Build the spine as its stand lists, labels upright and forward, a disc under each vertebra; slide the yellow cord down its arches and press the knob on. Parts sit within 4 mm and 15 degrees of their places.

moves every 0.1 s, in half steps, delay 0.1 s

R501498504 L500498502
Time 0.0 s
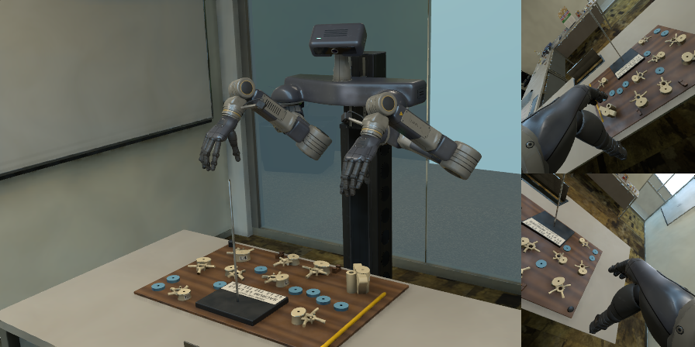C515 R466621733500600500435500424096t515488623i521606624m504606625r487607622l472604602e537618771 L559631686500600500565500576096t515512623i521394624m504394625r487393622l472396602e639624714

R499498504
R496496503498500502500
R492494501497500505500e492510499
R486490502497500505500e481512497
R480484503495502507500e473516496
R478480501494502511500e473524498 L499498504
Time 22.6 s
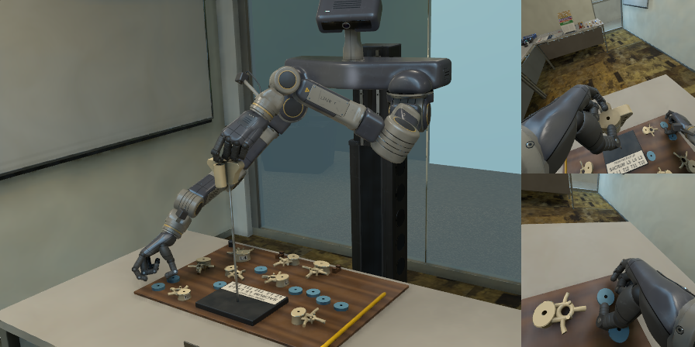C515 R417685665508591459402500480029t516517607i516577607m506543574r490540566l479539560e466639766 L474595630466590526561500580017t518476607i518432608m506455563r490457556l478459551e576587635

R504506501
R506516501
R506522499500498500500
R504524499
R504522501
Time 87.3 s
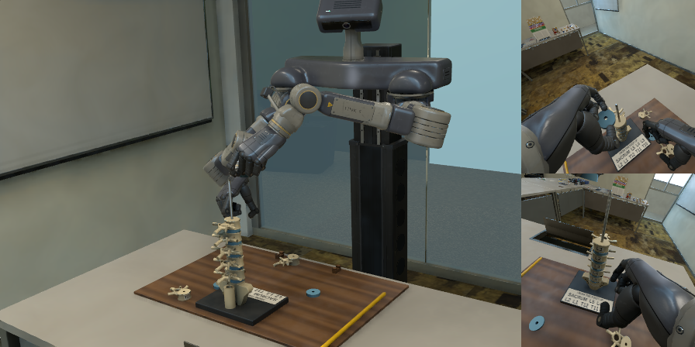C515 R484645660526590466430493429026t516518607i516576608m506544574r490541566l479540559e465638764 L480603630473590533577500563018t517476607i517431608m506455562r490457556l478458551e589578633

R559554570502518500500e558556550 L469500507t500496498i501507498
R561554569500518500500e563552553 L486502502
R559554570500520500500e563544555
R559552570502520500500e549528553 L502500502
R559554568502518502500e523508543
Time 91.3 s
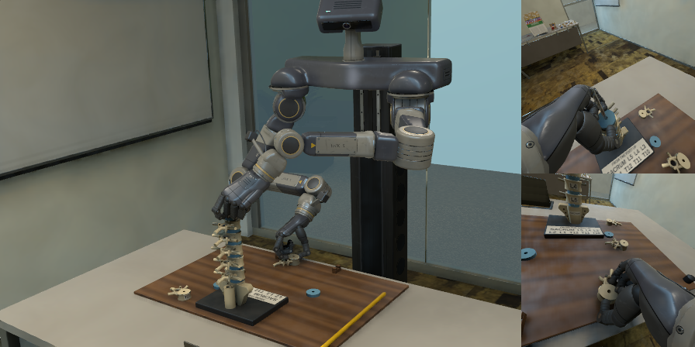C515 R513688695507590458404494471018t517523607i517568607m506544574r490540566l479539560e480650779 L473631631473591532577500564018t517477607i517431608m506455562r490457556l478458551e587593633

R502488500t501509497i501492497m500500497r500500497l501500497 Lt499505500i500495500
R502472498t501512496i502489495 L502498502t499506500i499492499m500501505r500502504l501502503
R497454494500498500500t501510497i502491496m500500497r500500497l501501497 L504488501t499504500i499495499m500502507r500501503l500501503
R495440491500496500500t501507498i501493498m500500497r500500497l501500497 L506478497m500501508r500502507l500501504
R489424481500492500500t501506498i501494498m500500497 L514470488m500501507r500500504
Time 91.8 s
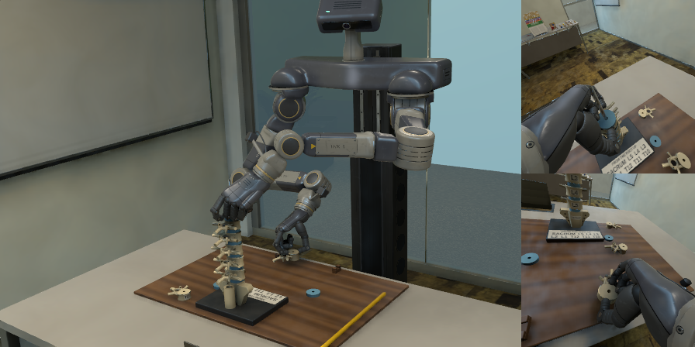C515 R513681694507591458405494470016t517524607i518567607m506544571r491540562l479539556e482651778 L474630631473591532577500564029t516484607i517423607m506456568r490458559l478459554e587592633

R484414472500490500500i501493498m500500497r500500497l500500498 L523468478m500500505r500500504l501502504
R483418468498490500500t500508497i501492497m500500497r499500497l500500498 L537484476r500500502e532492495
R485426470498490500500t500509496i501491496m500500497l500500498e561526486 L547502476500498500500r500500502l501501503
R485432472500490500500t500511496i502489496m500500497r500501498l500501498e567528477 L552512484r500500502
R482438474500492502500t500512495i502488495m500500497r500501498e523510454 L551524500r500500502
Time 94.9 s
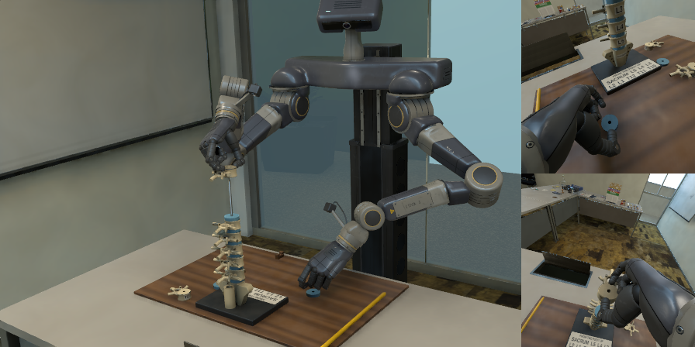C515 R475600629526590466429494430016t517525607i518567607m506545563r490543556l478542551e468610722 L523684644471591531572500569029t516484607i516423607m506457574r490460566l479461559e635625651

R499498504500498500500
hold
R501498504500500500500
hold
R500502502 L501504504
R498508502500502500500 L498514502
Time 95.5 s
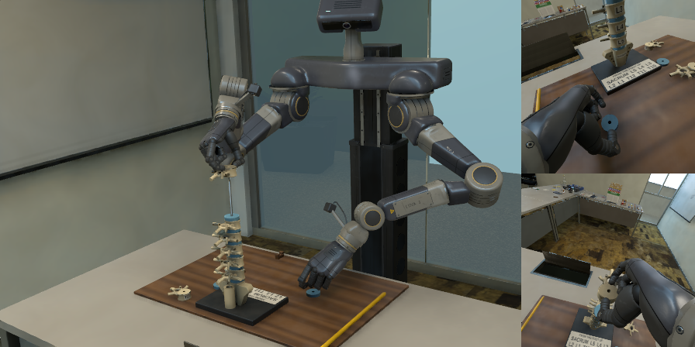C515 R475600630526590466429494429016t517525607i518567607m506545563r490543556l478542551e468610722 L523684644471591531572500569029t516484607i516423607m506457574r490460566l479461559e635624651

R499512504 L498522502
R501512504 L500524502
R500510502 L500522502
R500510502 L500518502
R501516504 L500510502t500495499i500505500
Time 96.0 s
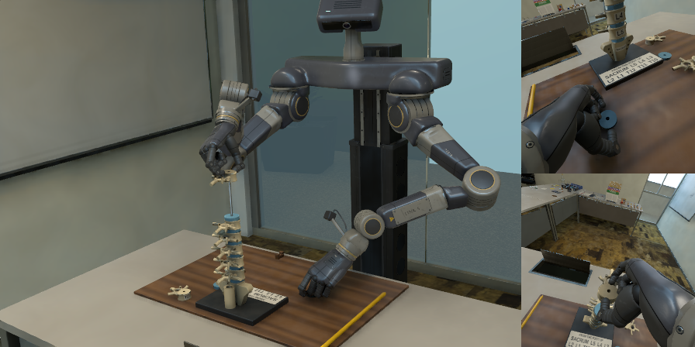C515 R475604629526590466429494430016t517525607i518567607m506545563r490543556l478542551e469613723 L523691644471591531572500569029t516484607i516423607m506457574r490460566l479461559e634628653

R501528504e498518512 L500506502
R501544504e499526516 L500504502
R500562502e505540521 Lt501497500i501505500
R500572502e510544523 Li501505500
R498566502 Lt500497500
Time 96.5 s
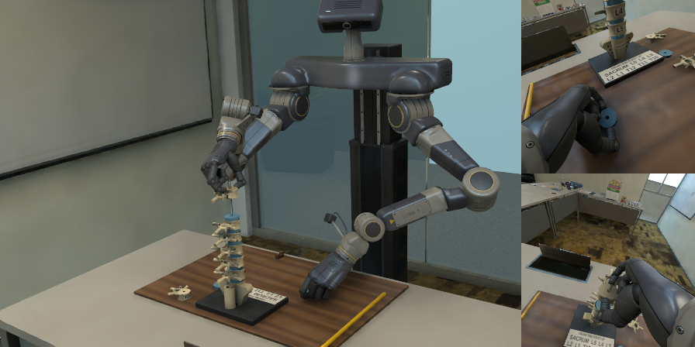C515 R475616630526590466429494430016t517525607i518567607m506545563r490543556l478542551e469619726 L523692644471591531572500569021t517479606i517429607m506457574r490460566l479461559e634628653

R501552504t500502499i501496499 Lt500502500i499500500
R501534504t499500500i500499500 Lt500497499i500504498m500500499r500500498l500500499
R500518502t500498500i500502500 L498494502t500492498i501508497m500500497r500500497l500500497
Rt500497500i500503500 L498480502t500488497i502511495l501500497
Rt499496500i499505500 L496462501t500491498i501509497m500500497r500500497
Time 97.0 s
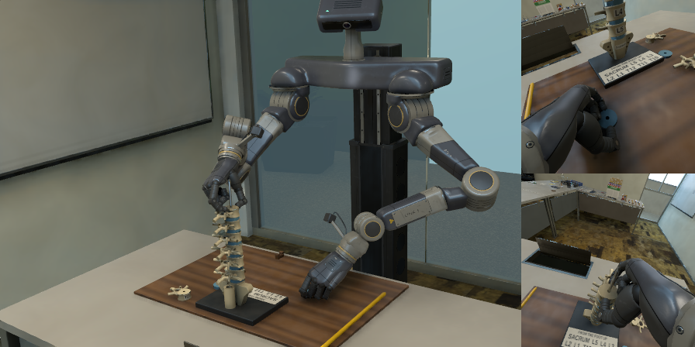C515 R475626630526590465429494430018t517524607i518568607m506545563r490543556l478542551e471627731 L523691644471591531572500569019t517478606i517432607m506456572r490460564l478461557e634628653

Rt499494500i498507501m500499503r500499502l500499501 L494450499t500493498i501507498m500500497r500500497l501499498e499478482
R499496504t499496500i498508501m500499507r500500504l501497503 L486434498t500495499i501505499m500500497l501499498e492472475
R499486504t500498499i498508501m500499509r500499503l501498505 L477420497i501506499m500500497r500500497l500500498e483466468
R490476512r500498506 L471412494m500500497l500500498e476460463
R481466523i500501500m500500505r500498505l500500502 L465406495m500500497r500499497l500500498e468456461
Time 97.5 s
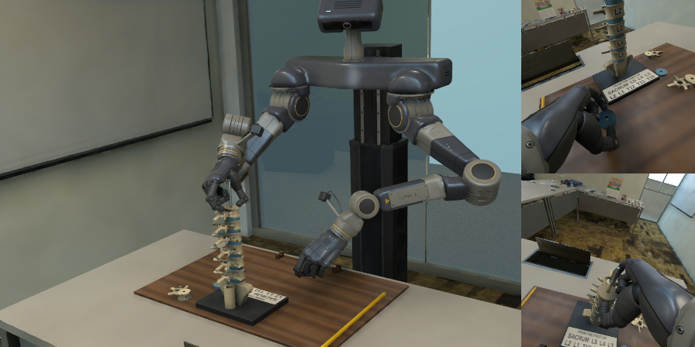C515 R474625630526590466429494430027t516518607i516577608m506543570r490542559l479539554e471626730 L519674642471591531572500569018t517477607i517432608m506456568r490460560l479460554e632622648

R471472537500494500500i500498500r500500503l500500502 L463402494e463450459
R467492546500484500500i500497500m500500502r500500502 L461404494m500500497r500499498l500499498e460450462
R470516551500476500500t500501500i500499500r500500503l501500504 L460406492m500499498r500499498e456450466
R480534552500470500500t500505499i501495498m500500499r500499501l501500502 L460404492m500499498e455446469
R490544550500466500500t500502500i500497499m499500500r500500501l500500502 L460404492m500499499r500499499l500499499e455446473
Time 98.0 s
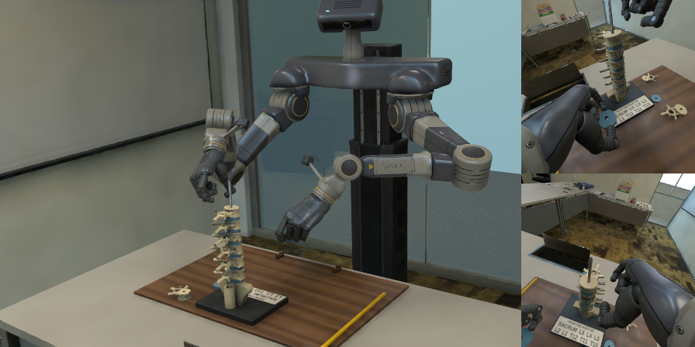C515 R467623641530591470439494421026t516519606i516576608m506543574r490541565l479539558e467627737 L508648640471591531572500569018t517477607i517432608m506456564r490459557l478459551e623608638

R498548549500464498500t500499500i500499500m500500501l500500501 L462404492r500499499e452446477
R501550546500464498500m500500501r500500501 L462404492e453446481
R501552542500464500500 L462406492e451448485
R501552542500464500500 L460406490e452450489
R503552542500466500500 L458408488e446446492
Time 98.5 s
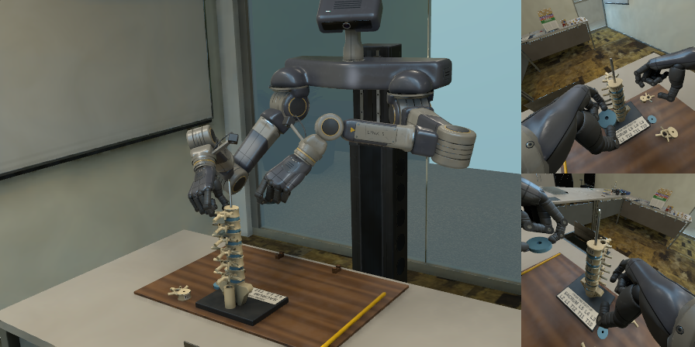C515 R467637654538590481469494405025t516519606i516574607m506543574r490540566l479539560e468637750 L497622637471591531572500569018t517477607i517432608m506455563r490458556l478458551e610593632

R505552542500466500500 L449418488
R505554544500464500500 L437432486
R503552544500464500500 L433450484
R503552542500464500500 L437474486
R505552542500464500500 L449492488
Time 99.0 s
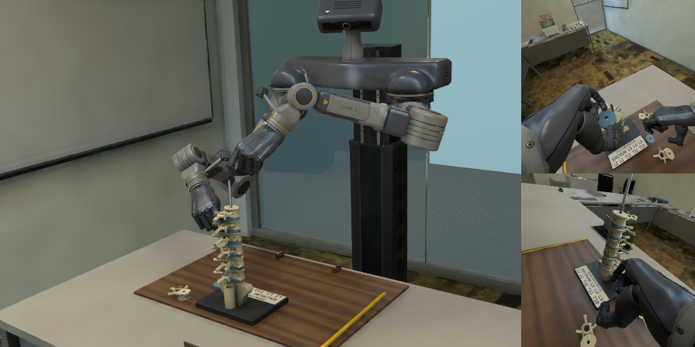C515 R468652666543590495501494400025t516519606i516574607m506543574r490540566l479539560e471642757 L481603633471591531572499569018t517477607i517432608m506455563r490458556l478458551e593581632

R505552542500464502500 L466500491t500494497i501507497r499499500
R504554540500464502500 L481502495t500496498i501506498
R504554538500464500500 L494502499e490496502
R504554536500466500500
R503554532500468500500
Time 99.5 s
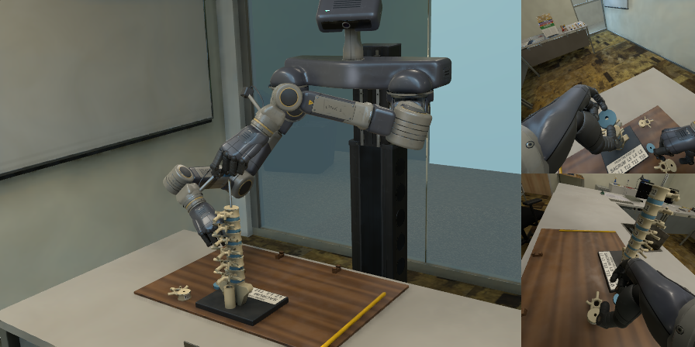C515 R468669678542590510538493408025t516519606i516574607m506543574r490540566l479539560e472643760 L474603631471591531572500569018t517477607i517432608m506455563r489457556l478458551e584580633

R504550526502470500500
R503542518500476502500
R502534512500484502500
R503528508e493500497
R503518504
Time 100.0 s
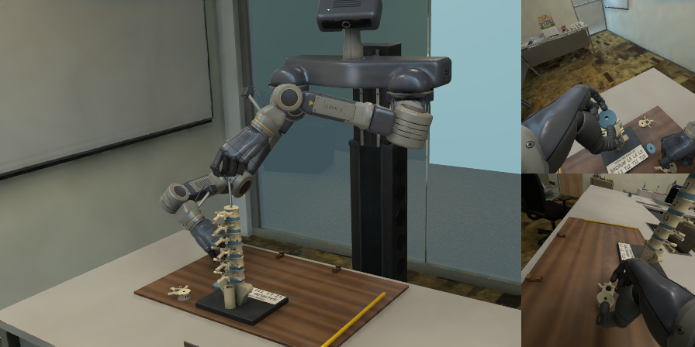C515 R469680682539590519554494416025t516519606i516574607m506543574r490540566l479539560e472642758 L474604631471591531572500569018t517477607i517432608m506455563r489457556l478458551e584580633

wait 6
R502498500
hold
R502498500
hold
hold
R502508502 L502504500
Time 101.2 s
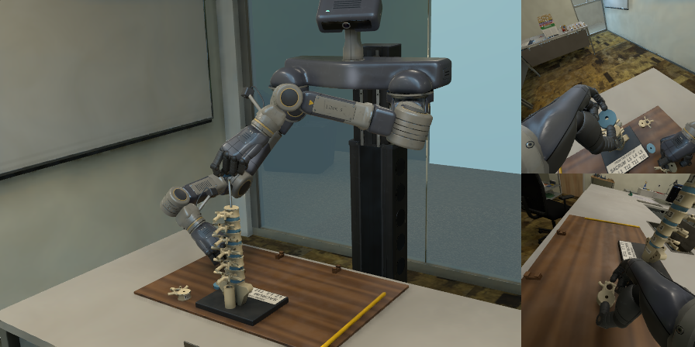C515 R469681682539590519554494416025t516519606i516574607m506543574r490540566l479539560e471642758 L474604631471591531572500569018t517477607i517432608m506455563r489457556l478458551e584580633

R502518500500498500500 L500508500
R502526500 L500510500
R502526502 L502510502
R502522502 L502510502
R502514502t500503500i500496500 L502510502
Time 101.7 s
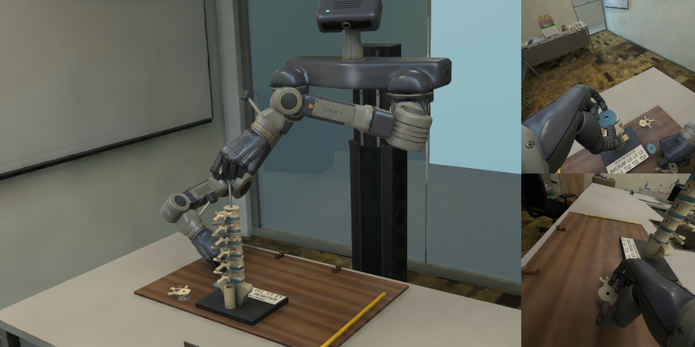C515 R469687682539590519555494417025t516519606i516574607m506543574r490540566l479539560e472643757 L474606631471591531572500569018t517477607i517432608m506455563r489457556l478458551e584582633

R502506502t500504500i500495500 L502516502
R500502502i501495500 L502524502
Rt501503500i500501500 L502538502e504518497
Rt500499500i500498500 L502552502e508524499
Rt500504499i501493498m500500497r500500498l500500498 L502554502e504526499
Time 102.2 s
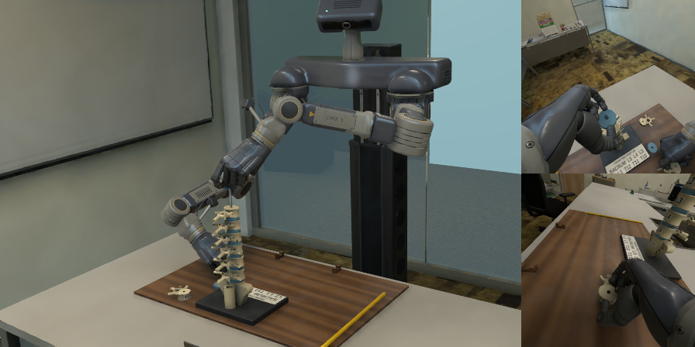C515 R469688682539590519555494417021t516522606i517571608m506543574r490540566l479539560e472643757 L474612631471591531572500569018t517477607i517431608m506455563r489457556l478458551e585585633

Rt500508498i502488496r500500497l501500497 L502548502t500497498i501505498e500524500
Rt500507498i501491497m500500497 L502534502t500499499i500502499
R502496502t501510497i502489496m500500497r500500497l501501497 L502520502t500501500i500499500
R502486502m500500497r500500497 L502508502t500503500i500498500
R502472500t501511497i502488495m500500497l500500498 Lt500504500i500497500
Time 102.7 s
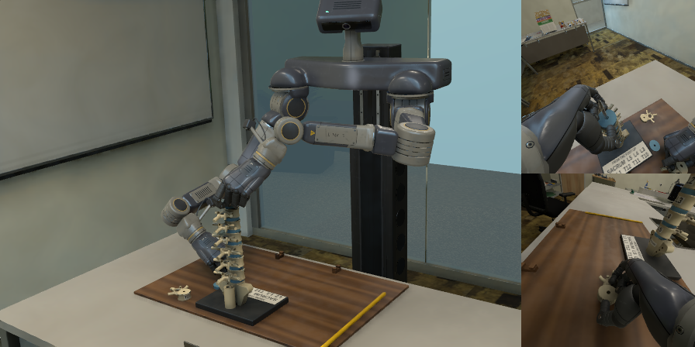C515 R469688682538590519555494417021t516522606i517571608m506544571r490540563l479539557e472643757 L474624631471591531572500569019t517477607i517431608m506455563r489457556l478458551e586590633

R503456493498504500500i502487495m500500497r500500497l500500498 Lt499505500i500496500
R504440489500510500500t501512496i502486494m500500497l500500498 Lt499505500i499493499m500501505r500502503l501502504
R503426481500520500500 L502488500m500502507r501503504l500501503
R504414473500530500500t501513496m500500497r500501498l500501498 L508476497m500502508r500501505l501502506
R505408469500534500500e492492503 L520468485m500500506r500501503
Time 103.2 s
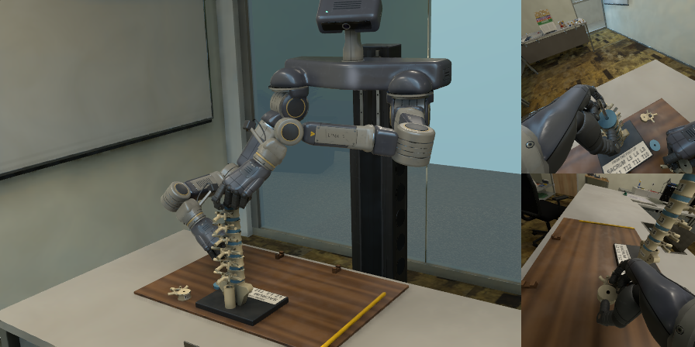C515 R469675679540590515548494412020t517522607i517571608m506544566r490540559l479540554e472643758 L474623631471591531572500569028t516483607i517424607m506456567r490459559l478460553e586590633

R507406465500536500500e488486498 L534468472500498500500m500499504l500501502
R508404460500536500500m500501498r500501498l500501499 L552488470498486498500m500499503r500500502l500500502
R510404460500536498500 L567512475495476495500t500496499i500504500r500500504l500500503
R508404460500538500500 L575530486495468493500t501488500i501512501r500500504
R508406460500538500500r499501499 L575540498495464493500e548490499
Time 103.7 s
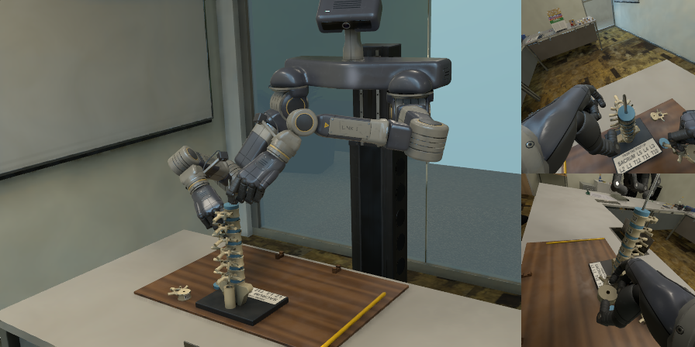C515 R471649668543590501516494401021t517522607i517570608m506544563r490542557l478541552e469640757 L485620624470592526565500576029t516483607i516423607m506456574r490460563l478461558e596588631

R506406463500536500500 L572546509495464491500t500498499i500502499l501500500e538490500
R506406463500536500500 L569548514495464491500t500504500i500503500l501500500
R506404461500536498500 L567550516496464490500t500498500i500502500
R508404460498536498500e479444459 L569550515496464490500t500501500i501506499m500500499r500500499l500500499
R508408458498538500500 L569550514498464490500t500499500i500501500m500500501r500500501l500501500
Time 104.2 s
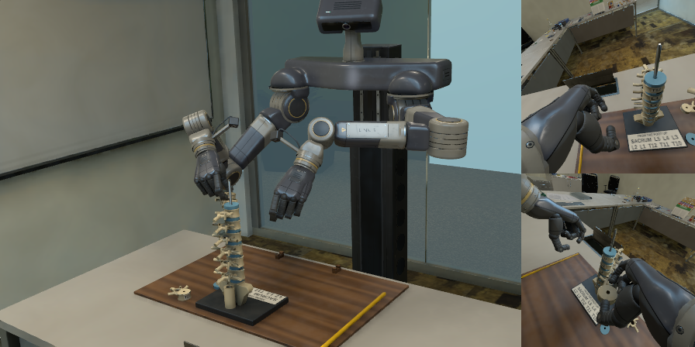C515 R472621655540590486478494403021t517522607i517570608m506545562r490542556l478542551e462627745 L506634625471595510532500595015t517475607i517434608m506456574r490460566l479461559e608588632

R509414454500538500500 L567550516498464488500t500499499i500502499m500500501r500500501
R509424442500536500500 L569550515498464488500t501493498i501505498m500500498r500500499l500500499
R510440434500534500500 L567550514500464490500t500498500i500501500m499500500r500500499l500499500e502516502
R512464433500528500500 L567550514500462490500t501495499i501504499m500500499r500500498l500499499e500516500
R511484440500524500500 L567550514500462488500t500500501i499496501m500500502r500500501l500500501
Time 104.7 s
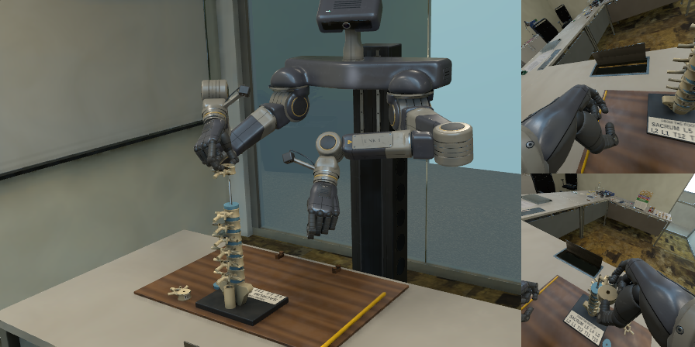C515 R474602641534590474449494414021t517522607i517570608m506545562r490542556l478542551e461613732 L523647628478597500502500600009t517471605i518438606m506457573r490460565l478461559e610592632

R507496456498516500500 L567550516502464488500m500500501
R504500473498508500500 L567550516502464490500
R502502488 L567550516502464490500i500499501
L567550516504464489500e509530509
L567550514504464489500e512530510
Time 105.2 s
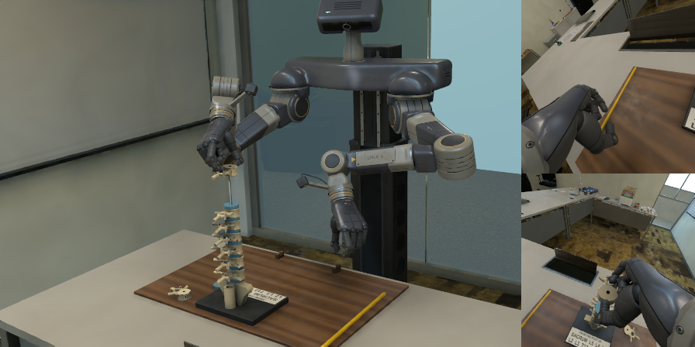C515 R475600629531590470439494421021t517522607i517570608m506545562r490542556l478542551e465608724 L542661631488599496467500594011t517471606i517434607m506457574r490460566l478461560e612600633

L565552514505464491500e514534512
L561554515505464491500
L552554512507466491500
L540552508505472493500
L530546508503478495500
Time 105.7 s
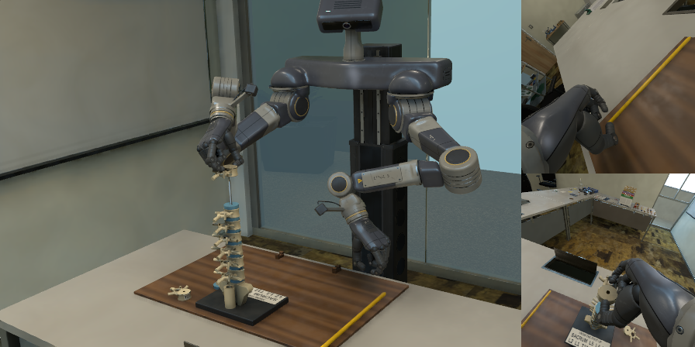C515 R475600629530590470439494421021t517522607i517570608m506545562r490542556l478542551e465607725 L561677634498600499435500576010t517471606i518434608m506457574r490460566l478461560e617612638

L517536505502486498500e499516506
L509528505
L502514502
hold
hold
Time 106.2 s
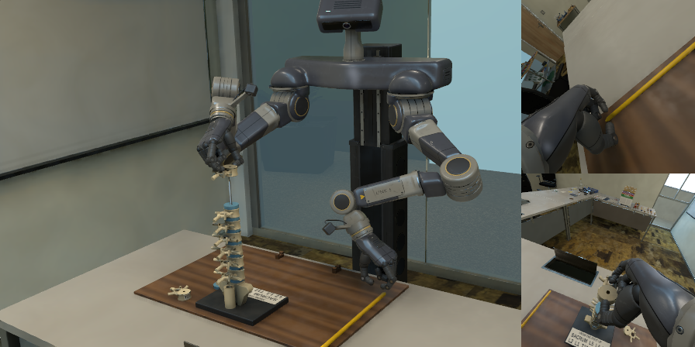C515 R475600629530590470439494421021t517522607i517570608m506545562r490542556l478542551e465607725 L564685635500600499429500570010t517471606i518434608m506457574r490460566l478461560e617615639

hold
hold
R501498504500502500500
R499498504 L498498502
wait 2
R501498504
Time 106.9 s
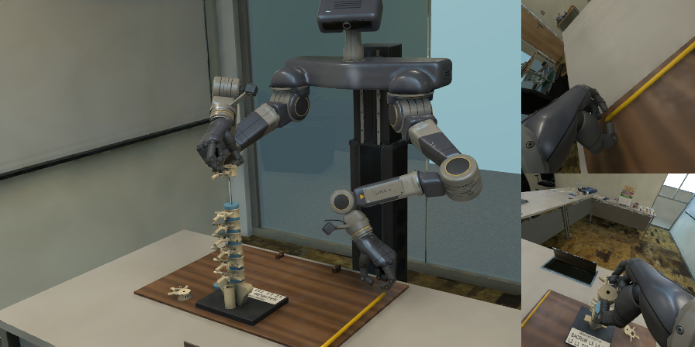C515 R475600629530590470438494422021t517522607i517570608m506545562r490542556l478542551e465607725 L564685635500600500429500570010t517471606i518434608m506457574r490460566l478461560e617615639

hold
R500500502
R496504501
R496506501
R496508501500502500500
R498508502
R501510504
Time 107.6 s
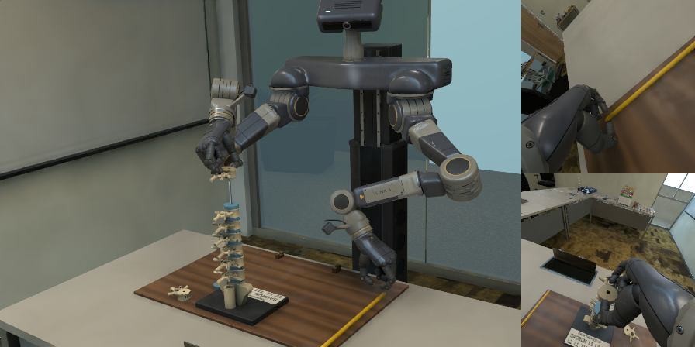C515 R474602629530590470438494422021t517522607i517570608m506545562r490542556l478542551e465608725 L564685635500600500429500570010t517471606i518434608m506457574r490460566l478461560e617615639

R501510504
R500508502
R500510502
R500516502
R501528504e498514510
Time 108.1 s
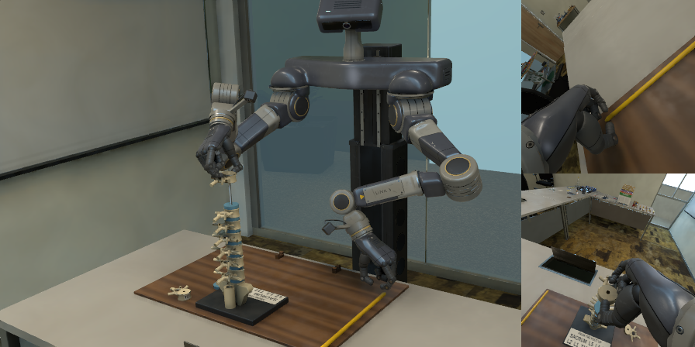C515 R474605629530590469438494422021t517522607i517570608m506545562r490542556l478542551e465610726 L564685635500600500429500570010t517471606i518434608m506457574r490460566l478461560e617615639

R501540504
R501546504
R500546502
R500538502t500507498i501493498
R500524502t500500499i500499500
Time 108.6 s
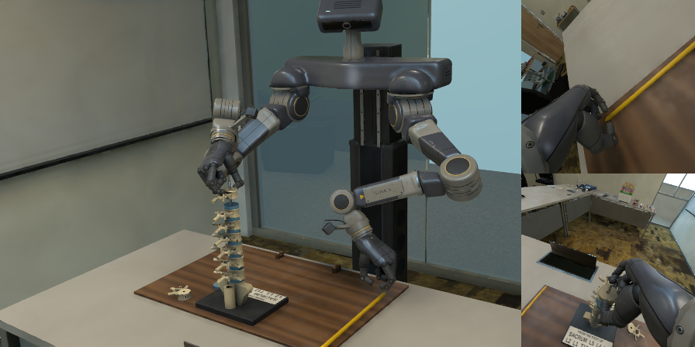C515 R474616629530590470438495422021t517522607i517570608m506545562r490542556l478542551e466617729 L564685635500600500429500570010t517471606i518434608m506457574r490460566l478461560e617615639

R501512504t500498500i500502500
R501504504t500497500i500503500
Rt499496501i500504500
Rt500498500
R500494502
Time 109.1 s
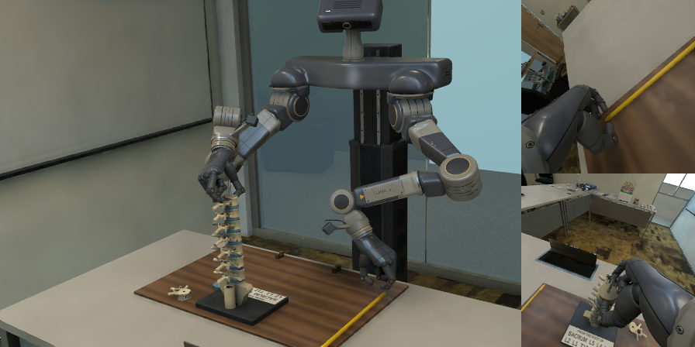C515 R474619629530590469438494422025t516519607i517573608m506545562r490542556l478542551e466620730 L564685635500600500429500570010t517471606i518434608m506457574r490460566l478461560e617615639

R499482504
R488472512m500500501r500500501
R473466524m500499504r500500503l500499501
R461484538i499500500m500498507r500499503l501497503
R457522551500496500500m500498507r501497504l501498505e483526547
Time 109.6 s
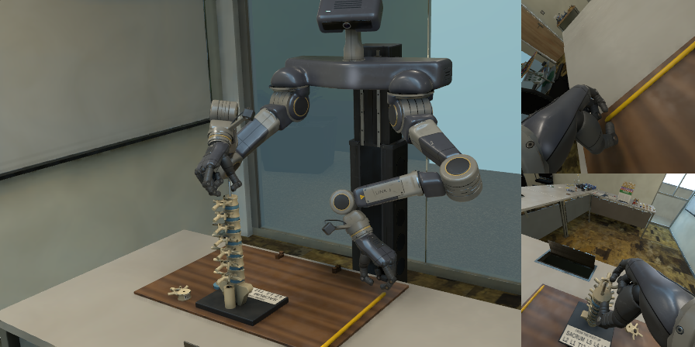C515 R471614631530590469437494422027t517518607i517575608m506544564r490542557l478541552e465617731 L564685635500600500429500570010t517471606i518434608m506457574r490460566l478461560e617615639

R462560555500494500500t499498500i499503499m500500506r500499506l501499503e491550562
R475584550500494500500m500501505r500499505l500500502e508566564
R489596546500494500500r500501503l500500502e520570562
R496598541500494500500r500500502e528566560
R498600539500494500500m500500501r500500502e533562558
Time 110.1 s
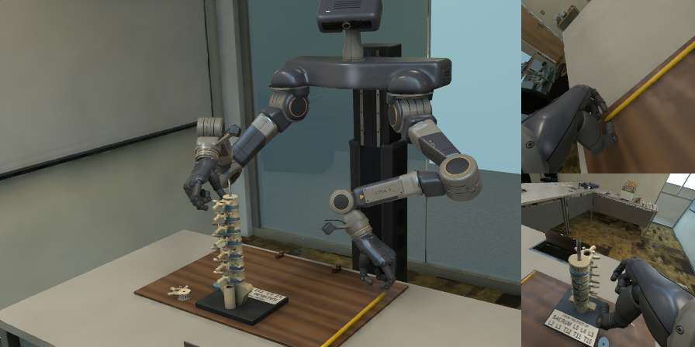C515 R463634646531590471441494419029t516516607i516578607m506543573r490540564l478539557e466635750 L564685635500600500429500570010t517471606i518434608m506457574r490460566l478461560e617615639

R496600539500494500500l501500502
R496600541500494500500
R496600539500494500500 L500498502
R498600537500494500500l500500501
R497598535500494500500
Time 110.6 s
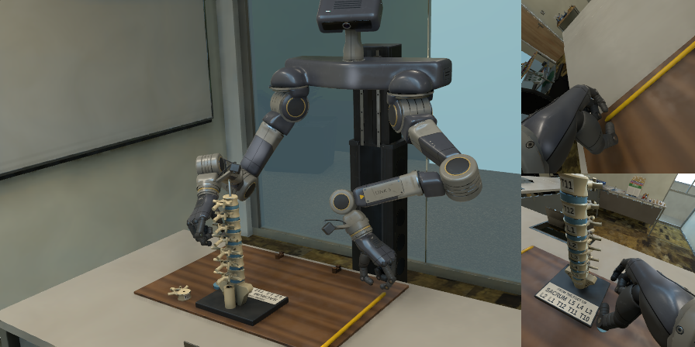C515 R462659655533590472446494416029t516516607i516578607m506543574r490540566l479539559e476647761 L564685635500600500429500570010t517471606i518434608m506457574r490460566l478461560e617615639

R498590529500494502500e535522531
R499574520500496502500
R500556514500498500500
R499540508
R499524504
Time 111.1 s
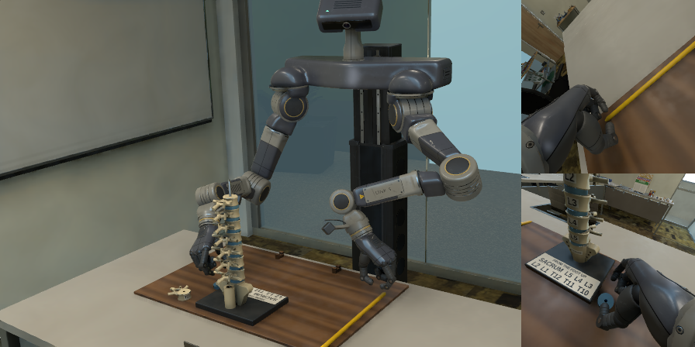C515 R462683662534590474450494414029t516516607i516578607m506543574r490540566l479539559e487654769 L564685635500600500429500571010t517471606i518434608m506457574r490460566l478461560e617615639

hold
hold
hold
hold
R500508500506500497500
R500518500511500494500
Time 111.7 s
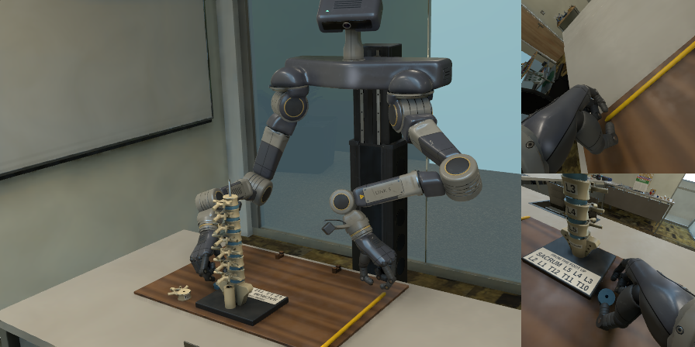C515 R461685662534590474450494414029t516516607i516578607m506543574r490540566l479539559e487654769 L564685635500600500429500570010t517471606i518434608m506457574r490460566l478461560e617615639

R500522500
R502524502
R503520504
R500514502500500500500t501504500i501496501
R500508502t501505500
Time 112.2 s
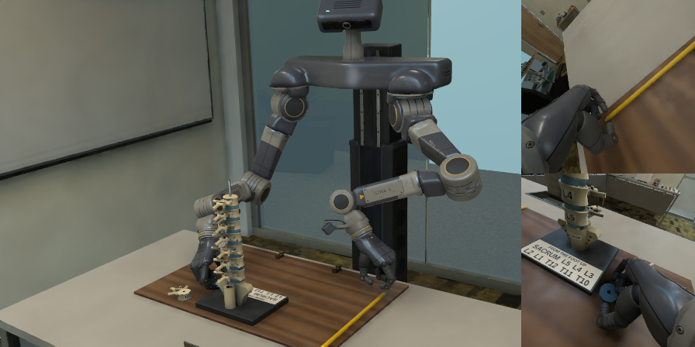C515 R462691662536591478450500414029t516516607i516578607m506543574r490540566l479539559e486653767 L564685635500600500429500570010t517471606i518434608m506457574r490460566l478461560e617615639

R500506502i501495500
Rt500504500i500495500
Ri500495500
Ri500495500
Rt499503500i500495500
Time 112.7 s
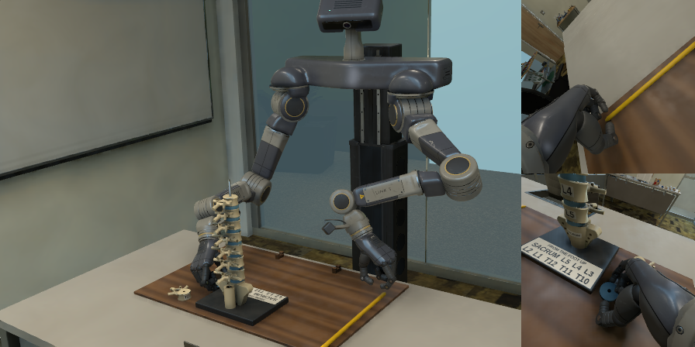C515 R462692662536591478450500414023t517520607i517571608m506543574r490540566l479539559e486653767 L564685635500600499429500571010t517471606i518434608m506457574r490460566l478461560e617615639

Rt499504500i500495500
R500502500t499500500i500499500
R500490500t499504499i501496498m500500499r500500499l500500499
R502474500t500509497i502492496m500500497r500500497l501500497
R502452498t501511497i502490496
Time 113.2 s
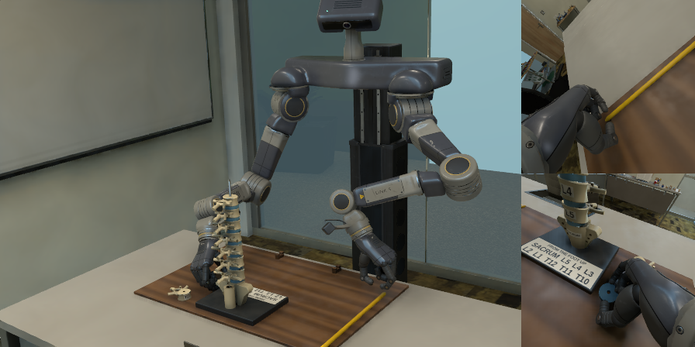C515 R462691662536591479450500414020t517520607i517568608m506543574r490540566l479539559e486653767 L564685635500600500429500570010t517471606i518434608m506457574r490460566l478461560e617615639

R503436495t500505498i501494497m500500497r500500497
R507420491t499503499i500495498m500500497r500500497l501501498e466480487
R508406485m500500497l501500498
R509398482m500500497r500500497l500500498
R511394480m500500497r500500497l500500498
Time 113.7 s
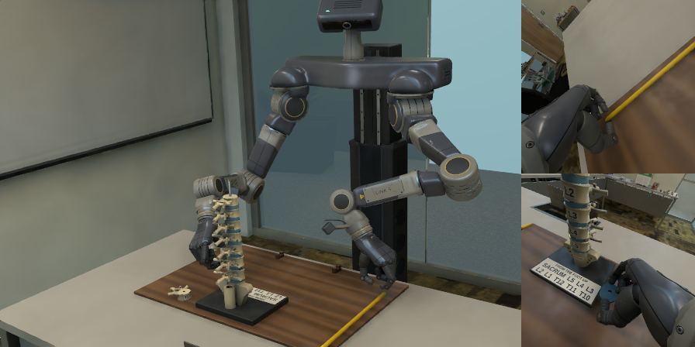C515 R463672659536591478449500414018t517523607i517568607m506544569r490540562l479540555e480649765 L564685635500600499429500570010t517471606i518434608m506457574r490460566l478461560e617615639

R511394478t500502498m500500497l500500498
R511394478m500500497r500501497l500501498
R511396480m500500497l500501498e453446457
R511396480m500501498e454440454
R511394478r499501499l500501499e462436451
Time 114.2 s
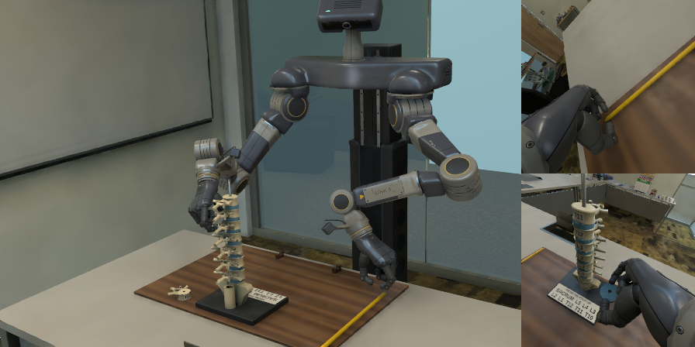C515 R465644653536591478449500414018t518523607i517568607m506544564r490541558l479540552e468638754 L564685635500600500429500570010t517471606i518434608m506457574r490460566l478461560e617615639

R509394478m500501499l500501499
R511396478
R514398474r500501499
R518408461
R523422450
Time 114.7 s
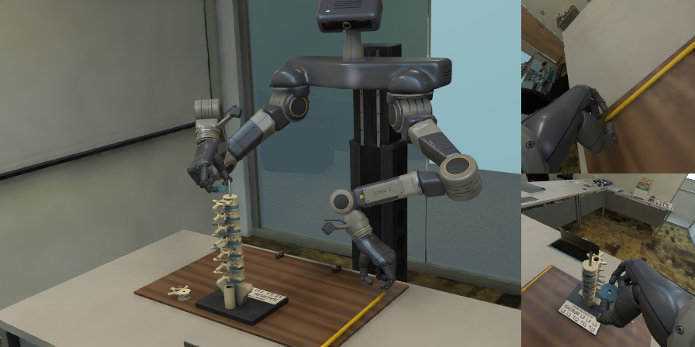C515 R468615646536591479450500414019t518523607i517568607m506545563r490542557l478541551e460620740 L564685635500600499429500570010t517471606i518434608m506457574r490460566l478461560e617615639

R528450443
R526476445e514460457
R520494458
R514500474t499503499i501494498r500501500
R508502487t499502498i501495498
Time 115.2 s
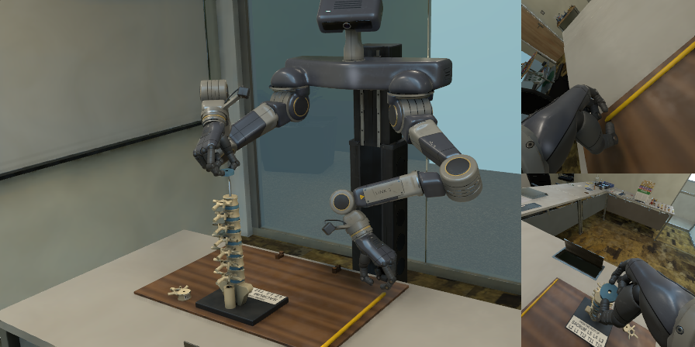C515 R475603631536591479450500413019t518523607i517568607m506545563r490542556l478542551e463606726 L564685635500600500429500570010t517471606i518434608m506457574r490460566l478461560e617615639

hold
hold
hold
R500504502
R500508502
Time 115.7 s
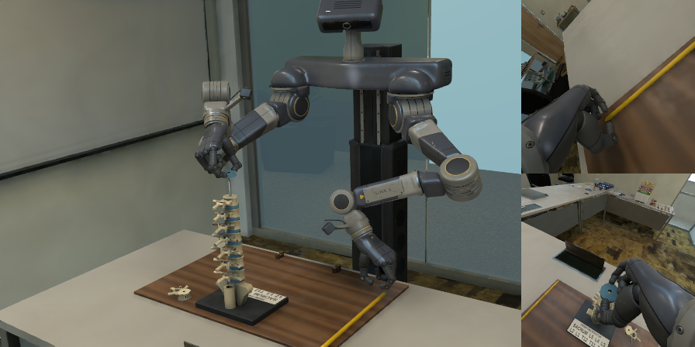C515 R475604630536591479450500414019t517523606i517568607m506545563r490543556l478542551e463606726 L564685635500600500429500570010t517471606i518434608m506457574r490460566l478461560e617615639

R500510502
R500510502
R500508502
R500510502
R501516504
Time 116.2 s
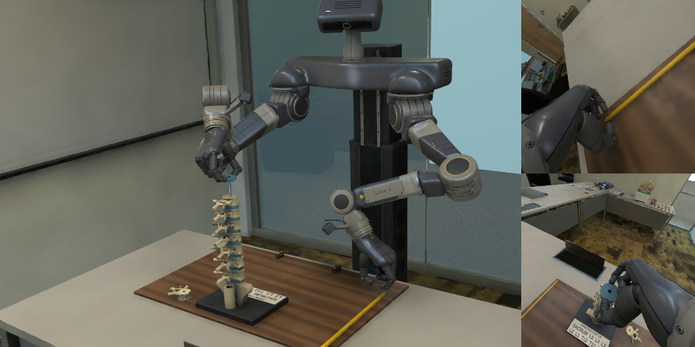C515 R475607629536591478450500414019t517523606i517568607m506545563r490543556l478542551e463608726 L564685635500600500429500570010t517471606i518434608m506457574r490460566l478461560e617615639

R501524504
R500532502
R500536502t500502500i501496499
R501532504t500501500i500499500
R501520504t500499500i500501500
